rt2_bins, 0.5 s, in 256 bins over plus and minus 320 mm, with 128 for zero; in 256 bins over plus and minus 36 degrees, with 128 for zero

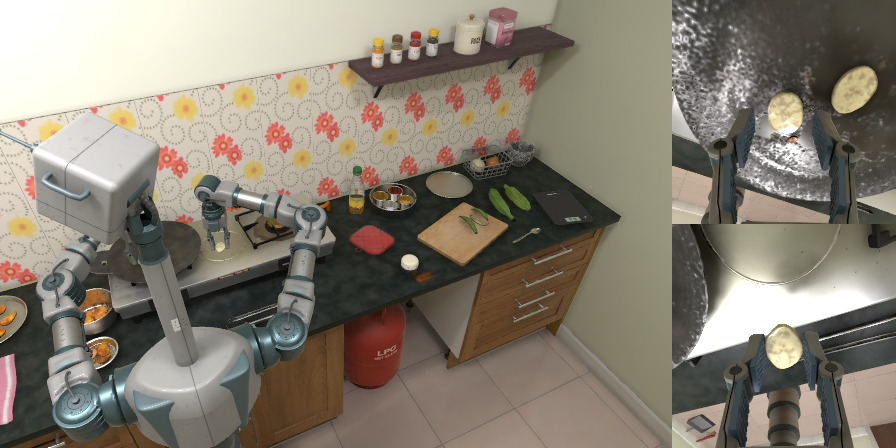R 528 -187 1064, 0 0 -100, -29 -96 0, 32. L 625 53 1031, 0 0 -100, 43 -90 0, 51. Base. Camera -696 -27 2121, 70 -33 -64, -43 -90 0

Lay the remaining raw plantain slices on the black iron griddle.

0 145 157 125 128 128 128 179 113 150 139 128 128 128 0 128 128 128
